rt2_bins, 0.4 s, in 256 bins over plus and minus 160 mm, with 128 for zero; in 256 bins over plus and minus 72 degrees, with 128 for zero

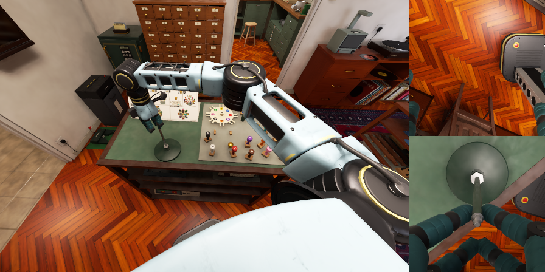R 541 -5 201, 0 0 -100, -95 -32 0, 4, tips 19 -9 131, 19 10 131, -19 6 130, -19 -4 131. L 292 451 398, 0 0 -100, 0 -100 0, 112, tips 19 66 131, 19 -66 131, -19 -66 131, -19 66 131. Base. Head -26 52. Camera 121 -30 622, 55 -27 -79, -44 -90 0

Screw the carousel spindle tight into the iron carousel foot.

0 134 129 128 128 128 86 255 128 128 128 128 128 128 128 128 128 128 128 128 128 128 128 128 128 128 0 128 128 128 128 128 128 128 128 128 128 128 128 128 128 128 128 128
